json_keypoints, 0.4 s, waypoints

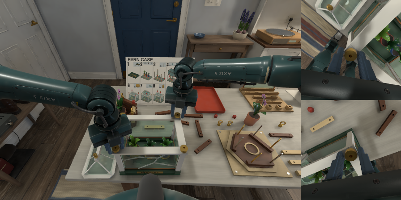R 502 -113 206, -1 -1 -100, -22 -98 1, 30. L 352 116 206, -2 2 -100, 46 -89 -3, 31. Base. Head 0 42. Camera 113 0 635, 74 0 -67, 0 -100 0
{"right": {"points": [503.4, -112.4, 326.1, 507.7, -88.7, 205.9, 496.6, -137.8, 206.4]}, "left": {"points": [354.3, 113.8, 325.8, 363.8, 93.8, 205.2, 340.4, 138.7, 206.6]}, "base": [0.0, 0.0, 0.000], "head": [0.000, 0.732]}

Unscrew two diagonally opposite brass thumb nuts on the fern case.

{"right": {"points": [503.9, -112.6, 326.4, 525.1, -102.3, 206.1, 479.8, -124.3, 206.8]}, "left": {"points": [354.5, 114.2, 325.7, 342.2, 93.4, 205.4, 362.8, 139.8, 206.0]}, "base": [-0.1, -0.2, 0.000], "head": [0.001, 0.732]}
